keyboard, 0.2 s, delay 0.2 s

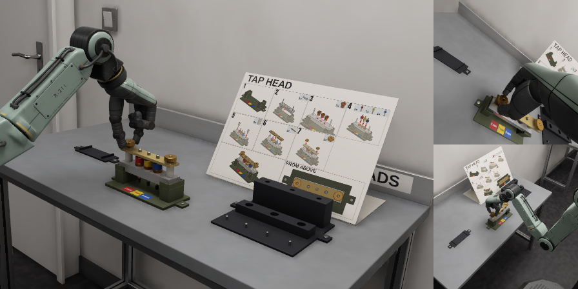R -189 336 1108, 0 100 1, 63 0 78, 15, tips 18 31 149, 21 76 150, 9 54 84, -14 50 74. Camera 453, 2 29 96, 100 -6 0

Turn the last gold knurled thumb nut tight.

> x9 thumb -10 8 0 index 10 -7 0
